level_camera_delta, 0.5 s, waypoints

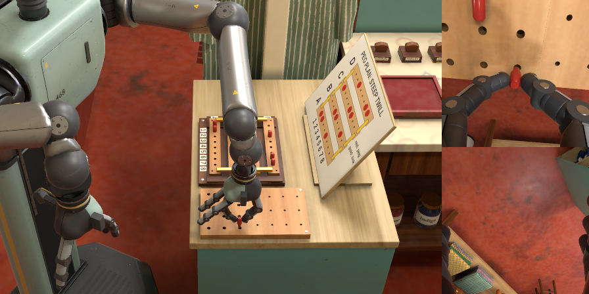R -254 1018 811, 0 100 0, 44 0 90, 126, tips 0 -75 145, 23 74 147, 0 74 147, -23 74 147. L 62 1260 1121, -3 100 1, 100 3 2, 9, tips 0 14 145, 23 -96 135, 0 -13 147, -23 -99 133. Base. Camera 1300, 1 67 74, 100 -1 0

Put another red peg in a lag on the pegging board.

R500500501500500500500t500500500i500500500m500500500r500500500 L481478589500500500491t500497499i500501500m500505498r500502502
